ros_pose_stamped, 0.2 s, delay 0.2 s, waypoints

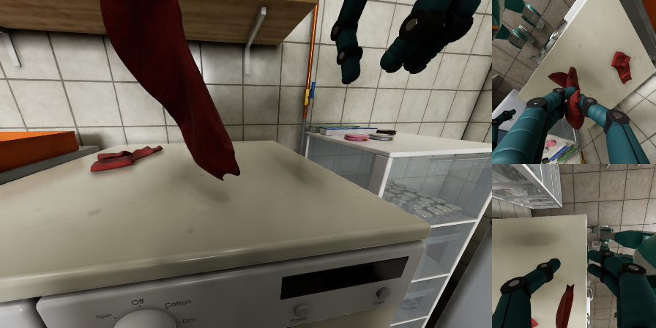R 345 -169 165, 0 -1 -100, -100 1 0, 40, tips 0 -29 146, 12 28 146, -12 28 146. L 365 43 282, 25 0 -97, 77 60 20, 0, tips 0 9 145, 12 -4 147, -12 -4 146. Base. Head -10 18. Camera 189 -16 118, 94 -16 -31, -17 -99 0
right_pose: {position: {x: 0.3454, y: -0.1693, z: 0.1648}, orientation: {x: 0.705, y: -0.709, z: 0.003, w: 0.000}}
right_gripper: {position: 0.0400}
right_thumb: {thumb_x: 0.0000, thumb_y: -0.0292, thumb_z: 0.1457}
right_index: {index_x: 0.0115, index_y: 0.0280, index_z: 0.1463}
right_middle: {middle_x: -0.0115, middle_y: 0.0279, middle_z: 0.1462}
left_pose: {position: {x: 0.3655, y: 0.0425, z: 0.2824}, orientation: {x: 0.443, y: 0.887, z: 0.055, w: 0.114}}
left_gripper: {position: 0.0000}
left_thumb: {thumb_x: 0.0000, thumb_y: 0.0091, thumb_z: 0.1455}
left_index: {index_x: 0.0115, index_y: -0.0036, index_z: 0.1472}
left_middle: {middle_x: -0.0115, middle_y: -0.0042, middle_z: 0.1461}
base: {forward: 0.0000, left: 0.0000, turn_left: 0.000}
head: {pan: -0.173, tilt: 0.313}

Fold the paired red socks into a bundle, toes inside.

right_pose: {position: {x: 0.3460, y: -0.1693, z: 0.1652}, orientation: {x: 0.703, y: -0.712, z: -0.001, w: 0.003}}
right_gripper: {position: 0.0406}
right_thumb: {thumb_x: 0.0000, thumb_y: -0.0289, thumb_z: 0.1456}
right_index: {index_x: 0.0115, index_y: 0.0279, index_z: 0.1464}
right_middle: {middle_x: -0.0115, middle_y: 0.0278, middle_z: 0.1462}
left_pose: {position: {x: 0.3652, y: 0.0203, z: 0.2537}, orientation: {x: 0.415, y: 0.903, z: 0.041, w: 0.099}}
left_gripper: {position: 0.0002}
left_thumb: {thumb_x: 0.0000, thumb_y: -0.0194, thumb_z: 0.1286}
left_index: {index_x: 0.0115, index_y: 0.0205, index_z: 0.1338}
left_middle: {middle_x: -0.0115, middle_y: 0.0161, middle_z: 0.1348}
base: {forward: -0.0004, left: -0.0002, turn_left: 0.000}
